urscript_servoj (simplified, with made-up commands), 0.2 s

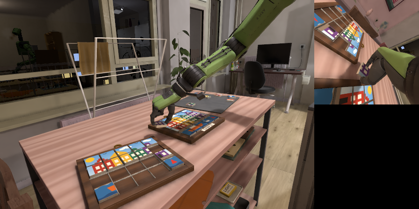R joints -18 44 95 -47 39, 393 -495 65, -2 -34 -94, 94 -32 10, 25, tips 15 19 125, 15 74 126, 6 45 63, -10 43 56. Torso joints 893. Base. Camera 802 22 335, -59 -76 -29, -78 62 -5
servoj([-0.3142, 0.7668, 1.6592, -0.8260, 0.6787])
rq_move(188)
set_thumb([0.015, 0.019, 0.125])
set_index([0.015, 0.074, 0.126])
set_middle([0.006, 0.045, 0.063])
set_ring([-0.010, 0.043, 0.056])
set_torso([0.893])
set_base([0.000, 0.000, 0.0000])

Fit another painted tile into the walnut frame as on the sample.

servoj([-0.3165, 0.7683, 1.6607, -0.8251, 0.6812])
rq_move(228)
set_thumb([0.016, 0.031, 0.123])
set_index([0.016, 0.061, 0.123])
set_middle([0.006, 0.044, 0.064])
set_base([0.000, 0.000, 0.0959])
